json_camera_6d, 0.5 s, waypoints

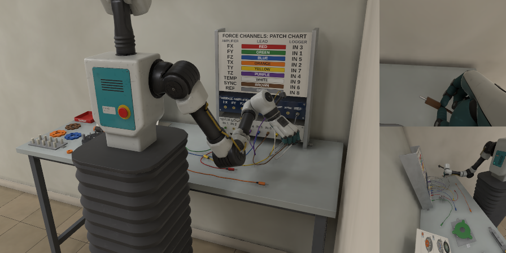R 423 73 1436, 26 79 56, 61 31 -73, 0, tips 17 36 106, 19 53 107, 6 45 65, -10 41 58, -21 41 53. Base. Camera 736, -5 -93 -36
{"arm": {"position": [0.423, 0.073, 1.436], "rotation": [0.748, -0.533, 0.394, 0.608, 0.314, -0.729], "gripper": 0.000, "thumb": [0.017, 0.036, 0.106], "index": [0.019, 0.053, 0.107], "middle": [0.006, 0.045, 0.065], "ring": [-0.010, 0.041, 0.058], "little": [-0.021, 0.041, 0.053]}, "base": [0.000, 0.000, 0.000]}

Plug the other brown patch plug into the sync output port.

{"arm": {"position": [0.428, -0.017, 1.503], "rotation": [0.517, -0.650, 0.558, 0.834, 0.235, -0.499], "gripper": 0.001, "thumb": [0.018, 0.039, 0.104], "index": [0.020, 0.050, 0.105], "middle": [0.006, 0.044, 0.066], "ring": [-0.010, 0.041, 0.059], "little": [-0.021, 0.041, 0.053]}, "base": [0.000, 0.000, 0.000]}
